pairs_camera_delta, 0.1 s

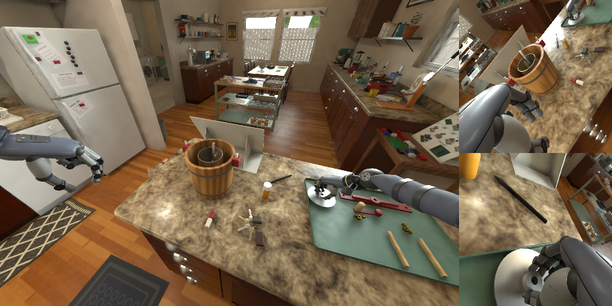R 436 195 721, 0 80 60, -49 -53 70, 23, tips 16 28 124, 21 65 125, 4 66 125, -12 61 122, -27 62 110. L -343 67 356, 0 79 61, -70 44 -56, 30, tips 15 -24 124, 24 -69 125, 6 -69 125, -10 -40 66, -21 -39 59. Base. Camera 1514, 0 -79 -61

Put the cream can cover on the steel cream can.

R: position x=-1 y=-18 z=-13 rotation rx=-0.2 ry=+0.1 rz=-0.1 grip=-15 thumb thumb_x=+1 thumb_y=+19 thumb_z=-5 index index_x=+0 index_y=-13 index_z=-4 middle middle_x=+0 middle_y=-8 middle_z=-3 ring ring_x=+0 ring_y=+0 ring_z=+0 little little_x=+0 little_y=+0 little_z=+0 | L: position x=+1 y=-1 z=+0 grip=-1 thumb thumb_x=+0 thumb_y=-1 thumb_z=+0 middle middle_x=-1 middle_y=+0 middle_z=-1 ring ring_x=+0 ring_y=+0 ring_z=+0 little little_x=+0 little_y=+0 little_z=+0 | base forward=+0 left=+0 turn_left=+0.0
